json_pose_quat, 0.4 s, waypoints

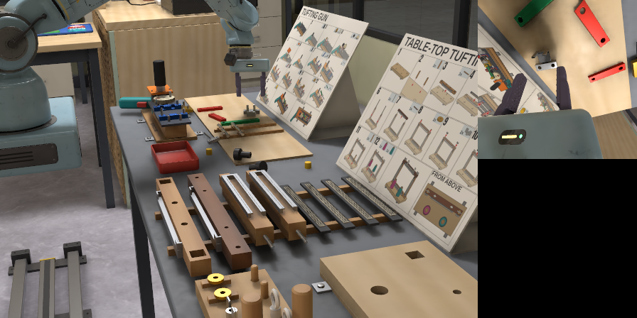R 618 244 817, -7 -19 -98, -94 33 0, 52. Base. Camera 177 -1373 1218, 24 91 -33, 96 -27 -4
{"arm": {"position": [0.618, 0.244, 0.817], "rotation": [0.086, 0.576, -0.811, 0.058], "gripper": 0.052}, "base": [0.000, 0.000, 0.000]}

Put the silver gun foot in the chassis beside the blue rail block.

{"arm": {"position": [0.621, 0.249, 0.777], "rotation": [0.086, 0.574, -0.812, 0.061]}}
